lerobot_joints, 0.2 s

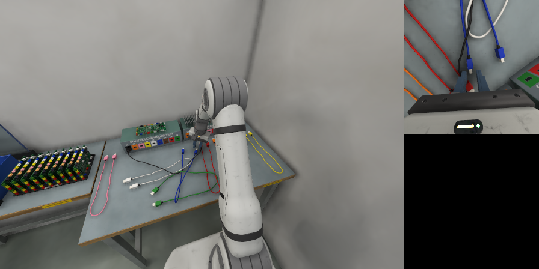R joints 7 34 101 12 42 18, 617 -33 29, 8 13 -99, 54 83 15, 23. Torso joints 402. Base. Camera 5 125 644, 74 -23 -64, -30 -96 0
{"j1.pos": 6.5, "j2.pos": 33.8, "j3.pos": 101.1, "j4.pos": 11.8, "j5.pos": 42.1, "j6.pos": 18.3, "grip.pos": 21, "t1.pos": 402.4, "forward.pos": 0.0, "left.pos": 0.0, "turn_left.pos": 0.0}

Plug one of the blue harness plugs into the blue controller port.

{"j1.pos": 10.5, "j2.pos": 32.2, "j3.pos": 105.7, "j4.pos": 27.2, "j5.pos": 38.5, "j6.pos": 1.9, "grip.pos": 21, "t1.pos": 402.4, "forward.pos": 0.2, "left.pos": 0.0, "turn_left.pos": 0.0}
